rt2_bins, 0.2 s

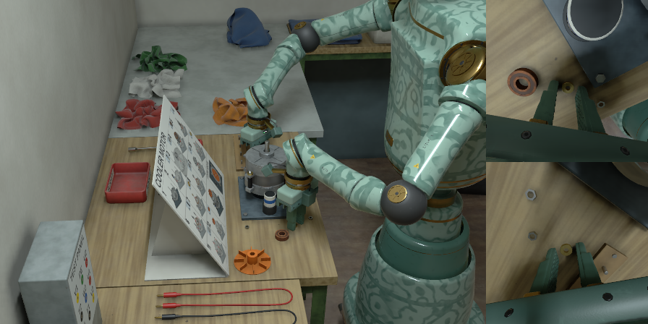R 493 -130 12, -1 0 -100, 71 70 0, 25. L 426 176 14, 1 -1 -100, -71 -70 0, 25. Base. Camera 634 1358 946, -5 -84 -53, -100 7 -1

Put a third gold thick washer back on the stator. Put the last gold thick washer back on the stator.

0 128 128 127 128 128 128 232 128 128 128 128 128 128 232 128 128 128
